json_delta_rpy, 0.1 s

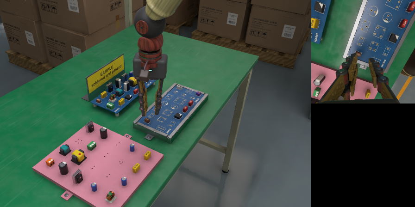R 672 134 91, 0 -1 -100, -82 -57 1, 26. Camera 169 679 659, 53 -60 -60, -74 -67 1

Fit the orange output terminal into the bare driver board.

{"arm": {"position": {"x": 7.8, "y": 25.5, "z": -0.3}, "rotation": {"roll": 0.2, "pitch": -0.3, "yaw": 5.3}}}
